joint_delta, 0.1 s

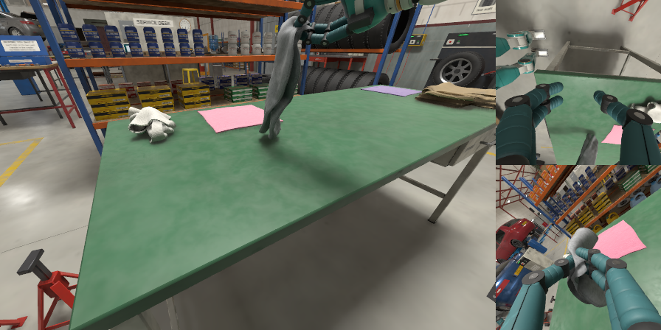R joints 12 108 -20 122 -18 -22 -108, 531 -391 1092, 95 18 -23, 0 -78 -63, 0, tips 0 -10 145, 12 4 147, -12 5 146. L joints 107 60 -94 93 -64 67 49, 499 130 999, 0 -25 -97, 100 0 0, 45, tips 0 32 145, 12 -30 146, -12 -31 146. Torso joints 478. Base. Head -32 31. Camera 184 -47 1054, 73 -45 -52, -52 -85 0

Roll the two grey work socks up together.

R420479595496545503441500t500522488i500483490m500482491 L500500500501500500501501t500501500i500500500m500500500 B500500500
